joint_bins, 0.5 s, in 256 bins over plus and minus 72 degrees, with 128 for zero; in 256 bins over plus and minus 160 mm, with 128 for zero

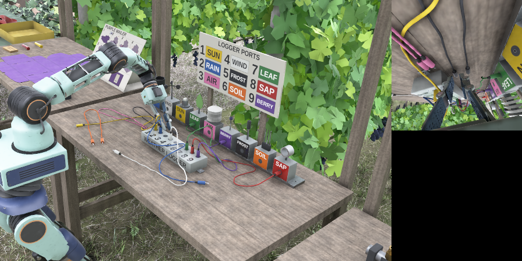R joints -5 71 33 57 -67 93 -41, 626 31 42, -6 -69 -72, 100 -9 0, 20. Torso joints 368. Base. Camera -453 -1362 922, 60 66 -45, 76 -65 5

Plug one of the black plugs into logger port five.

128 131 126 127 127 126 129 0 128 128 128 128
